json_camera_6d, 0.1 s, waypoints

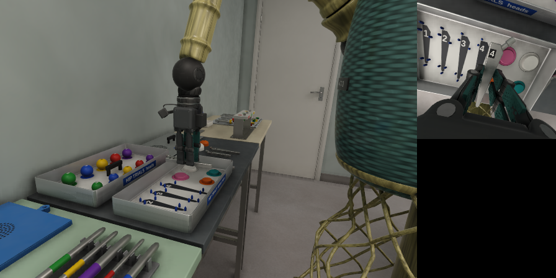R -59 52 691, -3 97 25, 36 -23 90, 22. Base. Camera 320, 4 -97 -25
{"arm": {"position": [-0.059, 0.052, 0.691], "rotation": [-0.931, -0.119, 0.346, 0.365, -0.227, 0.903], "gripper": 0.022}, "base": [0.000, 0.000, 0.000]}

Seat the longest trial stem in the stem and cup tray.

{"arm": {"position": [-0.066, 0.066, 0.678], "rotation": [-0.939, -0.118, 0.324, 0.343, -0.230, 0.911], "gripper": 0.016}, "base": [0.000, 0.000, 0.001]}
